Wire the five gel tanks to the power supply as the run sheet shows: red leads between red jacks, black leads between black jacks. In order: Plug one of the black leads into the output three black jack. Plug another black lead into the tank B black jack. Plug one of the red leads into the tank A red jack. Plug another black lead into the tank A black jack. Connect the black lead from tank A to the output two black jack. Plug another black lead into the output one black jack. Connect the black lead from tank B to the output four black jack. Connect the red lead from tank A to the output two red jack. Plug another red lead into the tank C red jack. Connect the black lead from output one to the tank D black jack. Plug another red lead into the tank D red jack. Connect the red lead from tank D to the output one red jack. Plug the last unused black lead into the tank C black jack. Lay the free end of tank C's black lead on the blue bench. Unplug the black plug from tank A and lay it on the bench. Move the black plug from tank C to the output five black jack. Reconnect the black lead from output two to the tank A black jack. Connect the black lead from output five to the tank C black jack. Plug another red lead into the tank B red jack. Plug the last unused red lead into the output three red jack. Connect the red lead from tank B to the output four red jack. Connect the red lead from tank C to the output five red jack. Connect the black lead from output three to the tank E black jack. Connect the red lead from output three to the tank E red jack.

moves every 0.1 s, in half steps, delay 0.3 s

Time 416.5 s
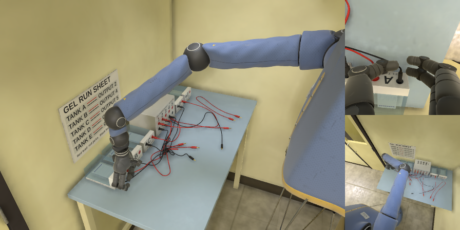C534 R440744474500600500466500406016t500480659i515519660m485519660e523617530

R482504507500496500500
R489504504
hold
hold
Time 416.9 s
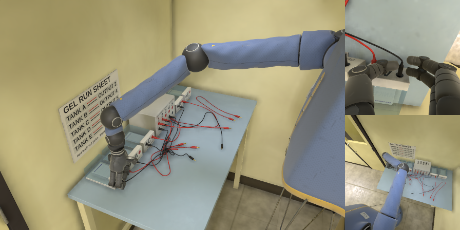C534 R435745476500600500473500404016t500480659i515519660m485519660e521616527

hold
hold
hold
Rt500507500i500495500m500495500
hold
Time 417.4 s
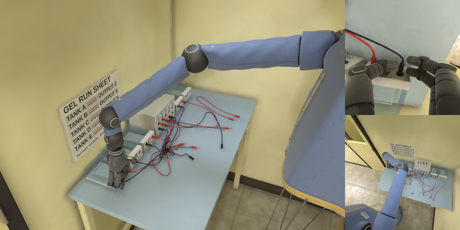C534 R434746477500600500473500404016t500480659i515519660m485519660e521617526

Ri500495500m500495500
R500498498t500498500i500495500m500495500
R500498498t500498499i500495500m500495500
Ri500495500m500495500
R505498497i500494500m500500499
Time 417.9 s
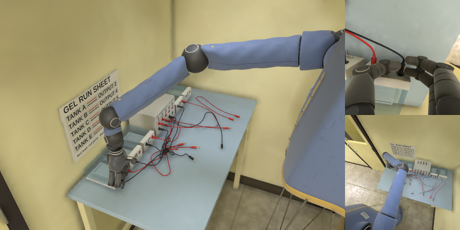C534 R434746477500600500473500404007t500485659i515514660m485515660e521616526

R509498496t500501500i500499499m500499499
R511498494t500506497i500496497m500495497
R511498494t500504499i500498498m500496499
R509498494t500503499e498498498
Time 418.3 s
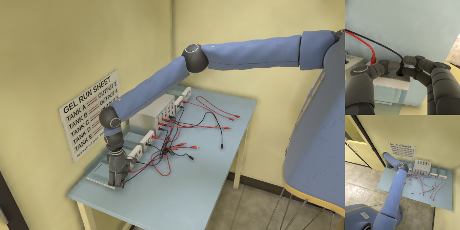C534 R434746477500600500473500404005t500483659i515510661m485511661e521617526

R511498494t500503499i500499500m500496499
R512498492t500504498i500498499m500495498
R512498492t500505498
R511498494t500505498i500497499m500495498
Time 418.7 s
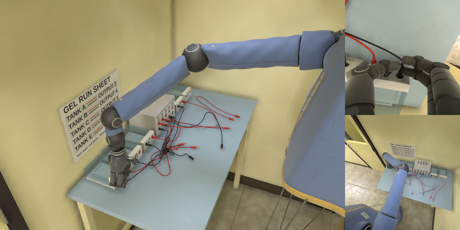C534 R435746476500600500473500404001t500485658i515507659m485511660e521616527

R513498495m500495498
R514498493t500505497i500498499m500494497
R516500491t500506497i500498499m500493497
R518500491i500498499
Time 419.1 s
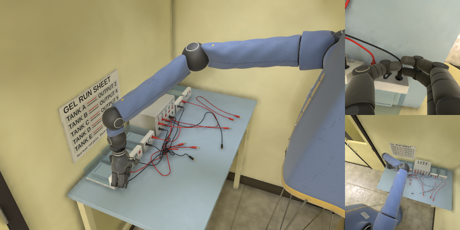C534 R437746475500600500473500404000t500487658i515505658m485509660e522616528

R514498493t500507496i500498499m500492497
R507498495i500497499m500491496
Rt500508495
Rt500509495i500497499m500491496
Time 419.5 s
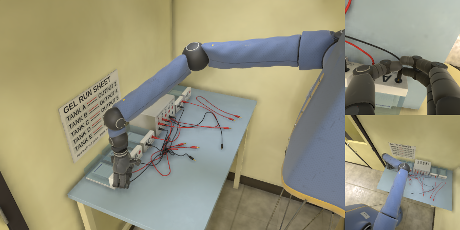C534 R439746474500600500474500404000t500488658i515503657m485509660e522616530

Ri500497499m500491496
Rt500506496i500499500m500493497
hold
Rt500506496
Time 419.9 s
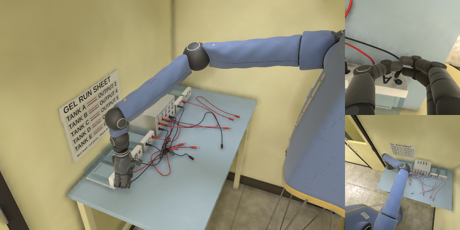C534 R440746474500600500473500404000t500488658i515502657m485508660e522616530

R505488497
R513468498
R520446500500488500500
R528430502500458500500
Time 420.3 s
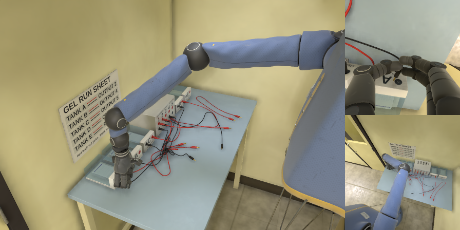C534 R440746474500600500473500404000t500488659i515501658m485508660e522616530

R536428503500434500500t500507495i500498499m500492496e503426527
R544446503500424500500t500509495i500497499m500491496e507434528
R550470504500420498500t500510494i500496498m500489495e509450524
R553496503500420498500t500511493i500495497m500488494
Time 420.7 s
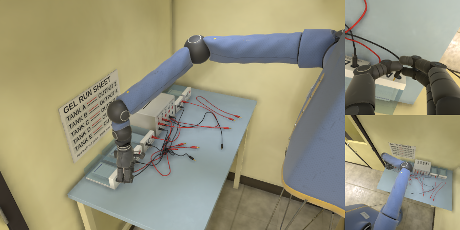C534 R444736474499600500488500401000t500488659i515502658m485508660e524608536

R550512504500422498500t500513492i500494497m500487493
R552520505500422498500
R550520504498422500500t500509494i500497498m500490495e505480513
R548528504498422500500t500507495i500498499m500491496
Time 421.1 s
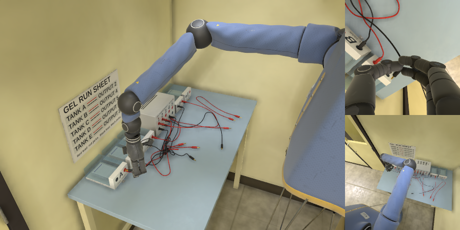C534 R454729475499600500546501411000t500490658i515500657m485506660e527595542

R542536503500422500500t500505497i500500501m500493497
R536552501500422500500t500503498i500502501m500495498
R528560502500430500500e491512486
R524566501500452500500e491530486
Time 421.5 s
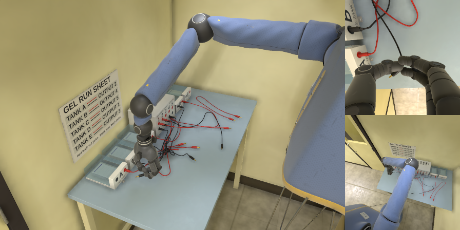C534 R465734477499600500589501454000t500491658i515499657m485506660e528590546

R516558499500474500500e504556503
R510544500500488500500e513562515
R506530499t500503498
hold
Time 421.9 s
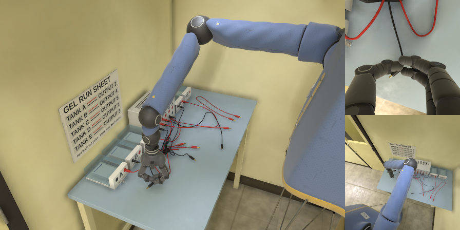C534 R472748478500600500600500503000t500490659i515501658m485506661e527594543

R501500496
hold
hold
R500498498
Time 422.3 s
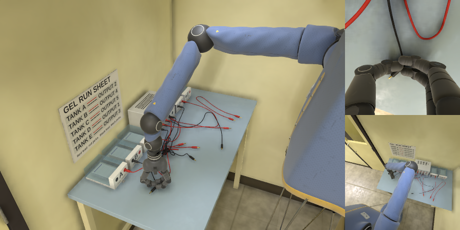C534 R473755478500600500600500508000t500490659i515501658m485506660e528602545

hold
hold
hold
hold
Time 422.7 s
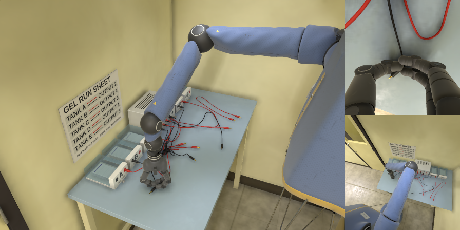C534 R473755478500600500600500508000t500490659i515501658m485506660e528602545

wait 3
Ri500501501
Rt500500499i500504502m500499499
Rt500494500i500512502m500506499
Rt500490500i500515502m500510499
Rt500491500i500516502m500511500
Rt500494500i500513501m500509500
Rt500498500i500509501m500505501
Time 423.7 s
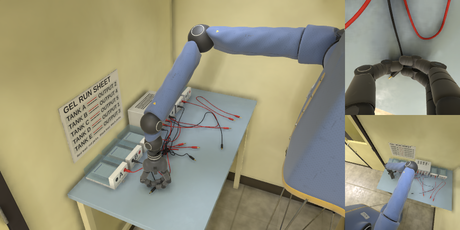C534 R473755478500600500600500508000t500489658i515504658m485507660e528602545

Ri500506501m500502500
R500494498
R500476500i500502501
R499454506500502500500i500499500
